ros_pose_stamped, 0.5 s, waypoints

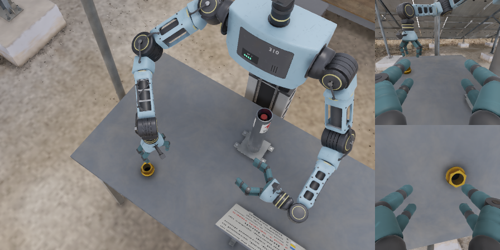R 506 -207 138, -1 0 -100, 94 -35 -1, 76, tips 18 -46 131, 19 46 131, -19 46 131, -19 -46 131. L 394 152 212, -13 -99 0, -99 13 0, 85, tips 18 50 131, 19 -51 131, -19 -51 131, -19 50 131. Base. Camera 861 264 1477, -35 -29 -89, -59 81 -3
right_pose: {position: {x: 0.5061, y: -0.2074, z: 0.1383}, orientation: {x: -0.821, y: -0.570, z: 0.004, w: 0.001}}
right_gripper: {position: 0.0761}
right_thumb: {thumb_x: 0.0183, thumb_y: -0.0465, thumb_z: 0.1308}
right_index: {index_x: 0.0186, index_y: 0.0458, index_z: 0.1311}
right_middle: {middle_x: -0.0186, middle_y: 0.0464, middle_z: 0.1311}
right_ring: {ring_x: -0.0186, ring_y: -0.0459, ring_z: 0.1310}
left_pose: {position: {x: 0.3941, y: 0.1519, z: 0.2124}, orientation: {x: 0.466, y: -0.532, z: 0.466, w: 0.531}}
left_gripper: {position: 0.0848}
left_thumb: {thumb_x: 0.0184, thumb_y: 0.0504, thumb_z: 0.1310}
left_index: {index_x: 0.0186, index_y: -0.0506, index_z: 0.1310}
left_middle: {middle_x: -0.0186, middle_y: -0.0506, middle_z: 0.1311}
left_ring: {ring_x: -0.0186, ring_y: 0.0501, ring_z: 0.1311}
base: {forward: 0.0000, left: 0.0000, turn_left: 0.000}

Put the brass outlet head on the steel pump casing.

right_pose: {position: {x: 0.5567, y: -0.2260, z: 0.0834}, orientation: {x: -0.689, y: -0.725, z: -0.001, w: -0.001}}
right_gripper: {position: 0.0766}
right_thumb: {thumb_x: 0.0183, thumb_y: -0.0467, thumb_z: 0.1308}
right_index: {index_x: 0.0186, index_y: 0.0462, index_z: 0.1311}
right_middle: {middle_x: -0.0186, middle_y: 0.0467, middle_z: 0.1310}
left_pose: {position: {x: 0.3940, y: 0.1519, z: 0.2123}, orientation: {x: 0.466, y: -0.532, z: 0.466, w: 0.532}}
left_thumb: {thumb_x: 0.0184, thumb_y: 0.0503, thumb_z: 0.1310}
left_index: {index_x: 0.0186, index_y: -0.0508, index_z: 0.1306}
left_middle: {middle_x: -0.0186, middle_y: -0.0512, middle_z: 0.1316}
left_ring: {ring_x: -0.0186, ring_y: 0.0505, ring_z: 0.1311}
base: {forward: -0.0002, left: 0.0001, turn_left: 0.000}
